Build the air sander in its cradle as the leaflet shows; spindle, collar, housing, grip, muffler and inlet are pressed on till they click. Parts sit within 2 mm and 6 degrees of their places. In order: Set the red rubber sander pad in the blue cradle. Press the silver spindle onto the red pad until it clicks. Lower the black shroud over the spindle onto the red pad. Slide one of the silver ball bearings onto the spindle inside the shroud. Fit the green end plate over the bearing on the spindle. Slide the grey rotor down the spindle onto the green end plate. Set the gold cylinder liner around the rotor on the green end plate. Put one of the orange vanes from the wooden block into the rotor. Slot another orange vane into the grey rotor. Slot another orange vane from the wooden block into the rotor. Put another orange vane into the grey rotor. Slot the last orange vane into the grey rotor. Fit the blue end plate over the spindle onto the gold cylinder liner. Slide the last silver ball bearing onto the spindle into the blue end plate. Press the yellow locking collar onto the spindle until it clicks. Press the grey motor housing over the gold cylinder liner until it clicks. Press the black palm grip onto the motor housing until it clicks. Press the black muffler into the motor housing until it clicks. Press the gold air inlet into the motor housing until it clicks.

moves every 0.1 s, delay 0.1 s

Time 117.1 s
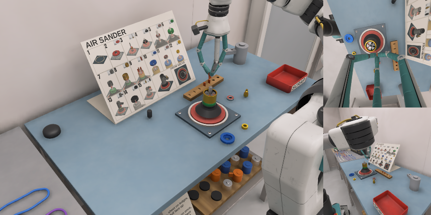C539 R544635464500600500489500599000t500492699i506503699m497502699e627587482

R500516494e505508500
R500512497499498500500e506507500
R500509498
R500505498
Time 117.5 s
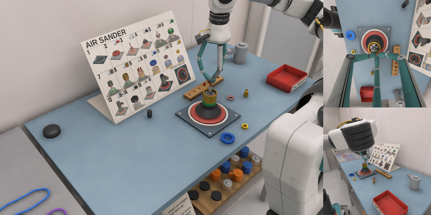C539 R544640462500600500481500598000t500492699i506503699m496501699e628589482

R500503499
hold
hold
hold
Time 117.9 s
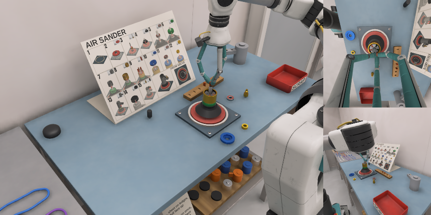C539 R544641462500600499481501598000t500492699i506503699m496501699e628589482

hold
R503500497498500504500
R506501497495500509500
R509502497493500512500
R509502497492500513500
